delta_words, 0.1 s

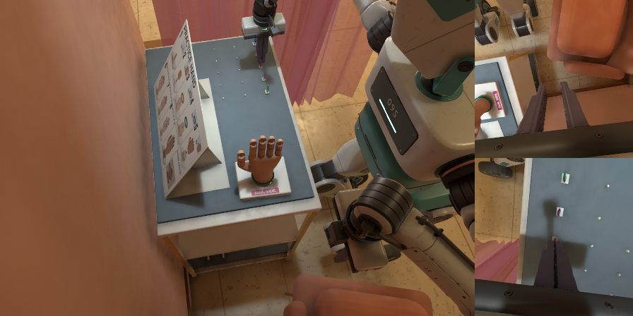R 70 927 865, 0 100 0, -98 0 -18, 2. L 196 722 163, 1 100 0, 14 -1 -99, 25. Base. Camera 1742, -1 89 46, 100 1 0

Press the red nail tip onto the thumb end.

R left 1 up 22 near 10 tipaway 0 close 1 L right 0 B500500500
